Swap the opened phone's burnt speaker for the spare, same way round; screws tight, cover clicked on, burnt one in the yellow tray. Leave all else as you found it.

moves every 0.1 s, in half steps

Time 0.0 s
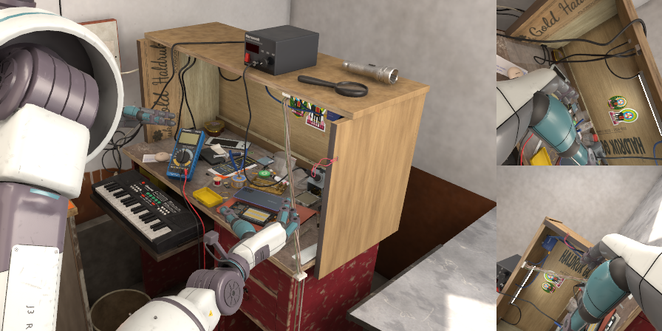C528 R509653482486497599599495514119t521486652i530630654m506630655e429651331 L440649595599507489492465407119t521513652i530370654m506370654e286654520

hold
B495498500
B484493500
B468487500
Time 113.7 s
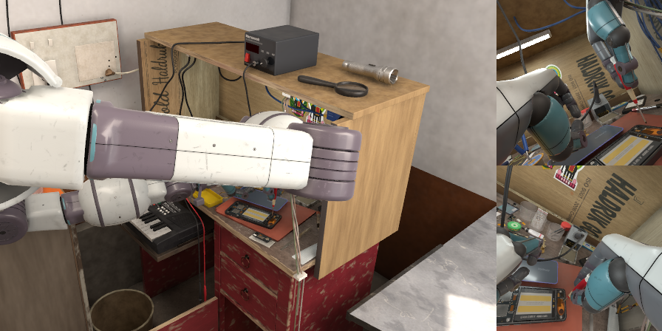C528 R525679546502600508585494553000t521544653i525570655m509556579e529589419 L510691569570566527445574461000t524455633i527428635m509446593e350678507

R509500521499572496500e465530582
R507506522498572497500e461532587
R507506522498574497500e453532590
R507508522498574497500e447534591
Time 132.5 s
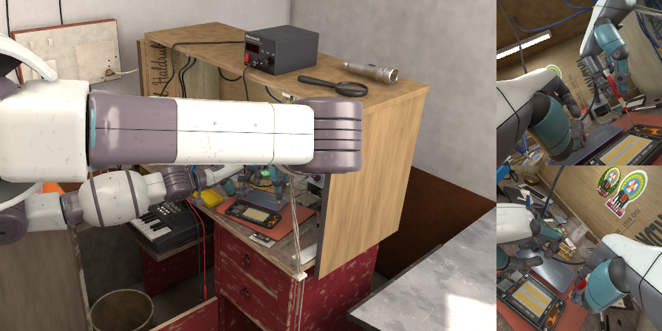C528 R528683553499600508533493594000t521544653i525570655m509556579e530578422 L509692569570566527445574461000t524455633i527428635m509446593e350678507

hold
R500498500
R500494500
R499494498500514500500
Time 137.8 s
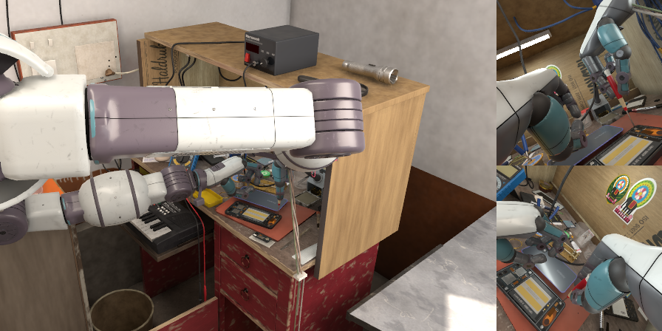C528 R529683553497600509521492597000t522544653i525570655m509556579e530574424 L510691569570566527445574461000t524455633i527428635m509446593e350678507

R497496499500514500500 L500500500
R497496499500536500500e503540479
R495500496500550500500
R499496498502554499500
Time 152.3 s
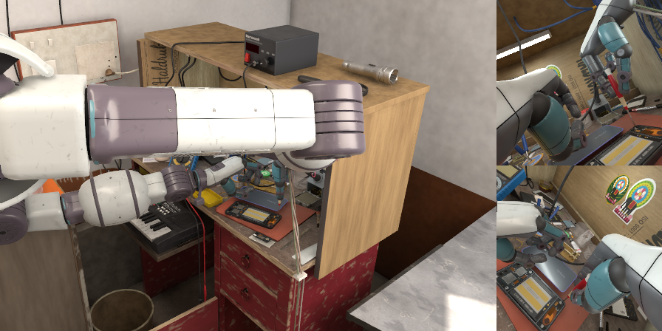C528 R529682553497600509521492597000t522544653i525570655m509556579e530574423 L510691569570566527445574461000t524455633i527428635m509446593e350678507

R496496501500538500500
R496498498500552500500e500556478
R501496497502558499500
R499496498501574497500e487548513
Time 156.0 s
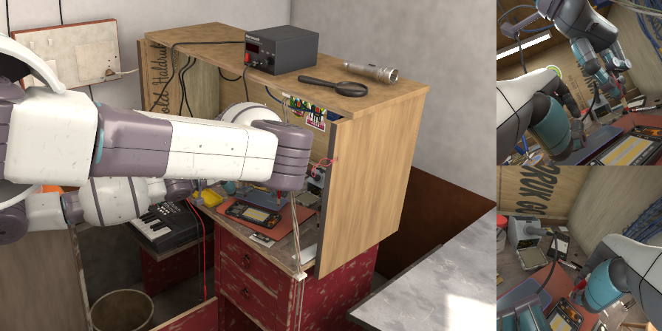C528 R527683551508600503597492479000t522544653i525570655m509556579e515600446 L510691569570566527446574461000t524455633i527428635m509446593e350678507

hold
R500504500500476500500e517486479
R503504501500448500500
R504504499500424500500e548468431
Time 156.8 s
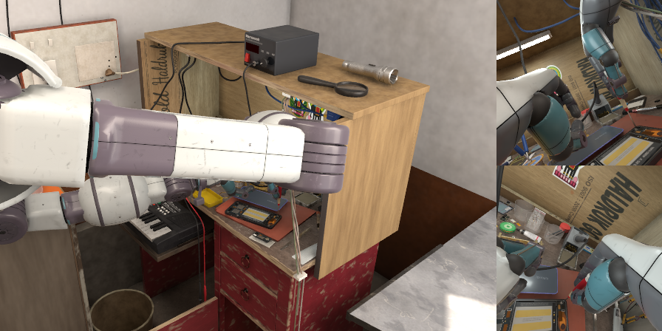C528 R528683552504600507577492563000t521544653i525570655m509556579e526590427 L510691569570566527446574461000t524455633i527428635m509446593e350678507

R503506501501402504500
R503504501501418504500e519448474
R504506502503434505500
R504506502502442503500
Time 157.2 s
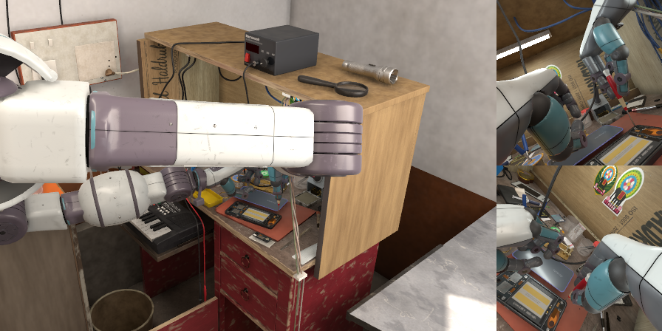C528 R528683553500600508538493592000t521544653i525570655m509556579e530580422 L510691569570566527445574461000t524455633i527428635m509446593e350678507

R506504501502462503500e500448522
R503504501501482502500
R500504500499496503500
hold
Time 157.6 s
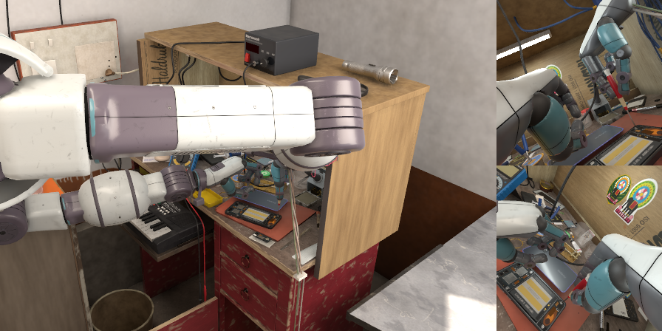C528 R529683553497600508521493597000t521544653i525570655m509556579e530573424 L510691569570566527446574461000t524455633i527428635m509446593e350678507

hold
R500500500
R500496500500504500500
R497496499500522500500
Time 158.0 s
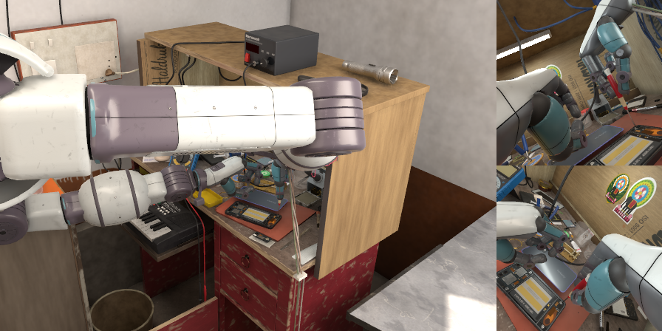C528 R529682553497600508523493597000t521544653i525570655m509556579e530573424 L510691569570566527445574461000t524455633i527428635m509446593e350678507

R496496498500540500500
R496498498502552499500
R499496498502560499500e492550495
R497498499501580497500
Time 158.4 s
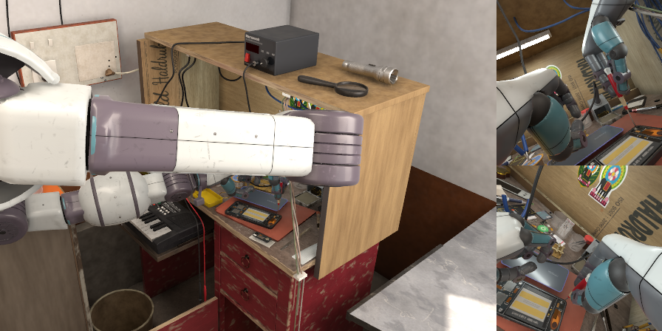C528 R529682552500600509558493581000t521544653i525570655m509556579e530584420 L510691569570566527445574461000t524455633i527428635m509446593e350678507

R496498501501598497500e473548551
R492504498501608497500
R494500502499612496500e453542597
R493502500498612497500
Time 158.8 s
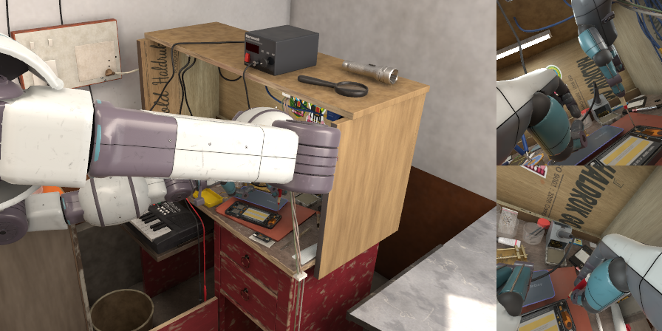C528 R528682552505600508598493519000t521544653i525570655m509556579e524594432 L510691569570566527446574461000t524455633i527428635m509446593e350678507

R494502502495606496500e437538608
R494502499495570496500
hold
hold
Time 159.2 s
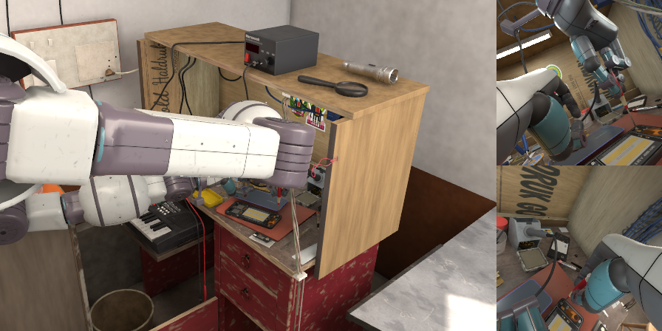C528 R528682552508600503597492479000t521544653i525570655m509556579e516599446 L510691569570566527446574461000t524455633i527428635m509446593e350678508

hold
hold
R498502501
L498502501
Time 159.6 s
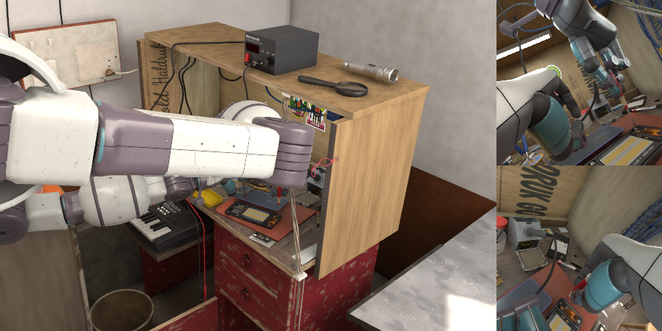C528 R527682551509600503597492479000t521544653i525570655m509556579e515599447 L510691569570566527446574461000t524455633i527428635m509446593e350678507

R498502501
hold
hold
L500502500
hold
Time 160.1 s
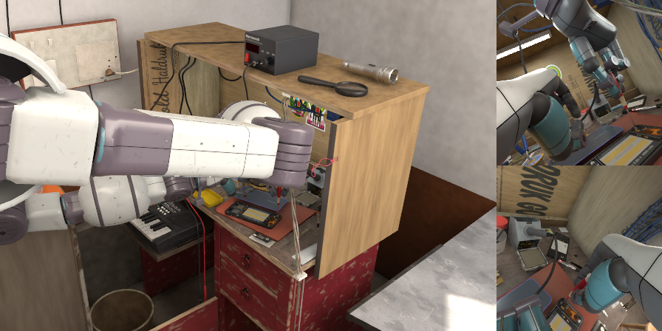C528 R527682551509600503597492479000t521544653i525570655m509556579e515599447 L510691569570566527446574461000t524455633i527428635m509446593e350678507

hold
R501500502
hold
R501502502
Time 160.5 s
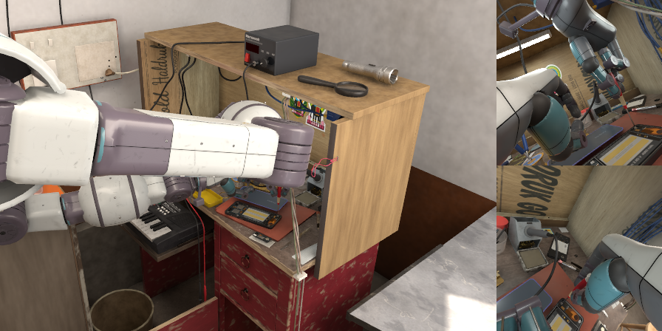C528 R527682552509600503597492479000t521544653i525570655m509556579e515599447 L510692569570566527445574461000t524455633i527428635m509446593e350678507

R503504501
R500506500
R500504500
hold
hold
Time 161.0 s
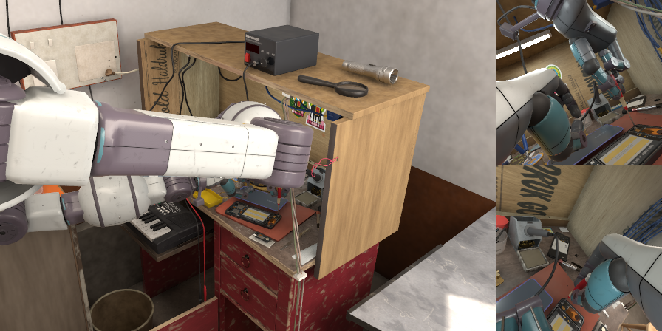C528 R528683552509600503597492479000t521544653i525570655m509556579e515599447 L509692569570566527446574461000t524455633i527428635m509446593e350678507

Rt503513496
hold
L502498499
hold
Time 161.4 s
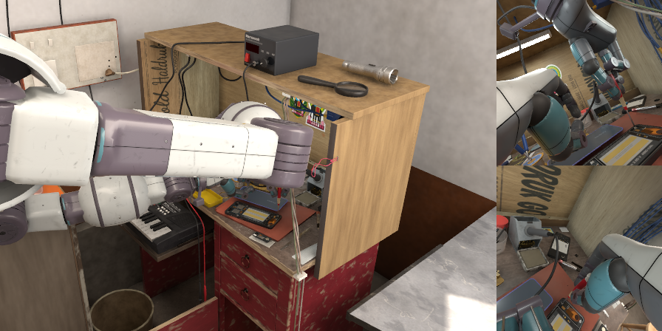C528 R527683552509600503597492479000t522544653i525570655m509556579e515599447 L510691569570566527446574461000t524455633i527428635m509446593e350678507

hold
hold
R502502499501476502500
R502504499499450503500e532478453
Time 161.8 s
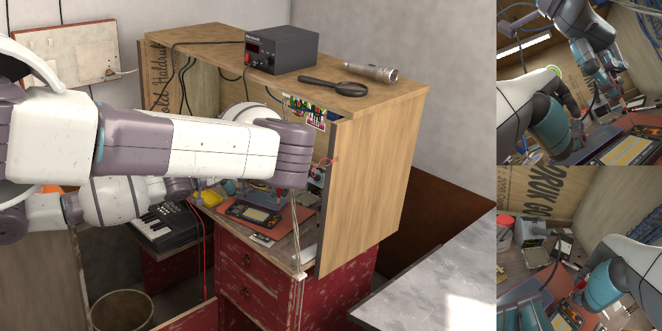C528 R528683552508600504599492489000t522544653i525570655m509556579e516599446 L510691569570566527446574461000t524455633i527428635m509446593e350678507

R503504498500426500500
R503502501501410502500e548464419
R504504499501402502500
R504504499501400502500e543462415 L501500502
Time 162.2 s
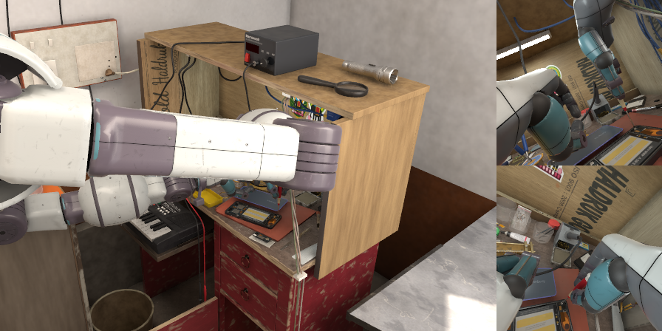C528 R528683552506600506591492541000t522544653i525570655m509556579e524592431 L510691569570566527446574461000t524455633i527428635m509446593e350678507

R503504501502400503500
R504504502501404504500e528452448
R504504502501418504500
R504504502502432503500e511444498
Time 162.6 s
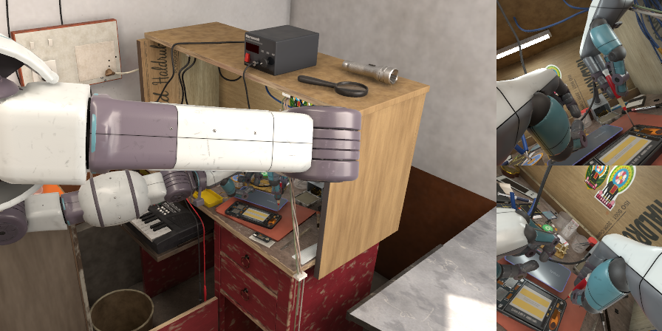C528 R528683553500600507542493590000t522544653i525570655m509556579e530583422 L510692569570566527445574461000t524455633i527428635m509446593e350678507

R503504501502442503500
R504502499502462503500
R503500501
R500498500
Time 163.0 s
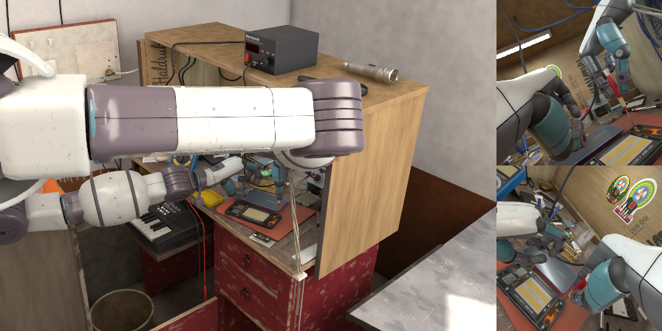C528 R528683553498600508522492597000t522544653i525570655m509556579e530574424 L510692569570566527445574461000t524455633i527428635m509446593e350678507

R500494500
R500494500500516500500
R497496499500538500500
R496500498500552500500e498556482
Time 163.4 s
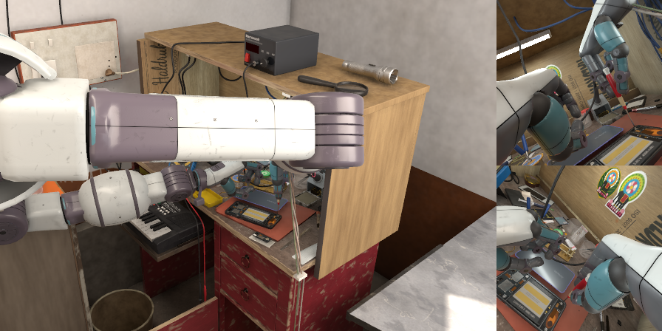C528 R528682553498600508537493593000t522544653i525570655m509556579e531578422 L510691569570566527445574461000t524455633i527428635m509446593e350678507

R499498498502558499500
R500496500501574497500e486546516
R493502497501594497500
R493500500501608497500e466548572
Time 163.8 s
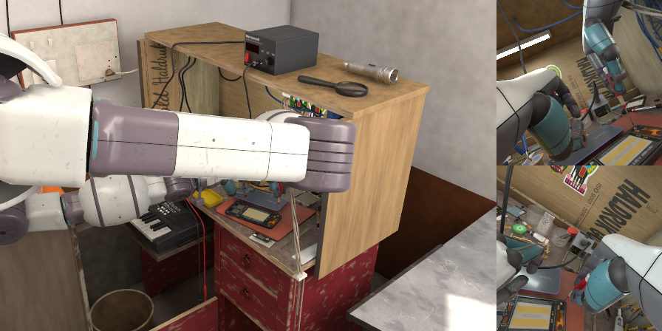C528 R528681552501600509575493566000t522544653i525570655m509556579e528588424 L510691569570566527445574461000t524455633i527428635m509446593e350678507

R493500500499612496500
R497500502498612497500e442540609
R496504501498610497500
R496502501495578496500
